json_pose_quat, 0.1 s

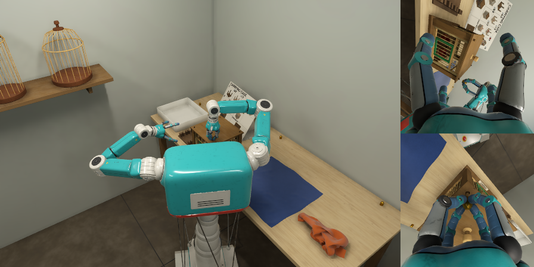R 347 -83 253, 1 0 -100, 89 45 1, 11, tips 0 -11 123, 11 0 122, 0 14 123, -14 0 123. L 432 161 266, 46 -79 -41, 86 30 40, 126, tips 0 73 123, 73 0 123, 0 -73 123, -73 0 123. Base. Camera -1100 137 1353, 80 -8 -59, -12 -99 -2
{"right": {"position": [0.347, -0.083, 0.253], "rotation": [0.004, 0.522, 0.853, 0.004], "gripper": 0.011, "thumb": [0.000, -0.011, 0.123], "index": [0.011, 0.000, 0.122], "middle": [0.000, 0.014, 0.123], "ring": [-0.014, 0.000, 0.123]}, "left": {"position": [0.432, 0.161, 0.266], "rotation": [0.521, 0.572, 0.614, -0.156], "gripper": 0.126, "thumb": [0.000, 0.073, 0.123], "index": [0.073, 0.000, 0.123], "middle": [0.000, -0.073, 0.123], "ring": [-0.073, 0.000, 0.123]}, "base": [0.000, 0.000, 0.000]}

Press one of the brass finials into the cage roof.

{"right": {"position": [0.347, -0.082, 0.247], "gripper": 0.000, "thumb": [-0.001, 0.010, 0.109], "index": [-0.016, 0.002, 0.102], "middle": [-0.003, -0.018, 0.098], "ring": [0.017, 0.002, 0.100]}, "left": {"position": [0.431, 0.161, 0.266]}}
